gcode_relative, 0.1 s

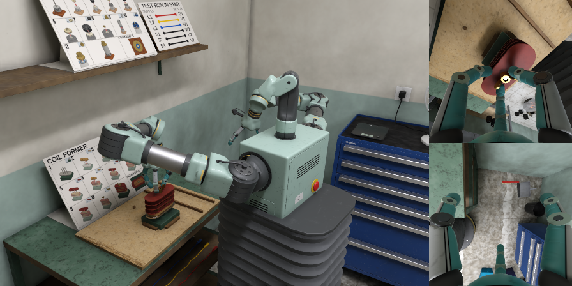R 430 -356 205, 39 -14 -91, -28 -96 2, 142, tips 0 -82 147, 71 41 147, -71 41 147. L 460 167 160, 0 -1 -100, -25 -97 1, 34, tips 0 25 147, 21 -13 147, -22 -13 147. Camera -520 998 878, 59 -71 -39, -76 -65 1

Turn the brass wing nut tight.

T2 G91 G1 X-1.0 Y-2.3 Z0.0 A-0.2 B-0.1 C-12.0 S34.1
